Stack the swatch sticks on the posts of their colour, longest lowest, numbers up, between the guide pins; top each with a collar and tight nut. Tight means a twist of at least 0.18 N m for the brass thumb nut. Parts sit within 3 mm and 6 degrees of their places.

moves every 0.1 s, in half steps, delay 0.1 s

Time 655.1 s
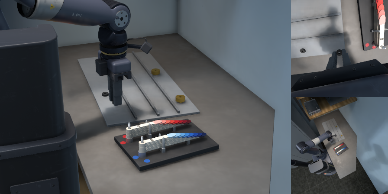C526 R483642533499600501542501409019e422549487

R528468412
R528480410
R526492418
R522500429
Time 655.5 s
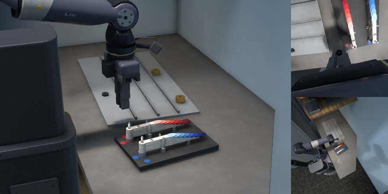C526 R488636514499600501542501409019e414551487

R517508442
R513514460
R507516479
R504514493
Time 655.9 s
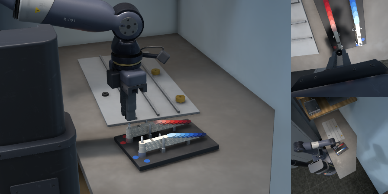C526 R492637503500600501542501409019e413551491

R500508498
hold
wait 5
R502502500
R502504500
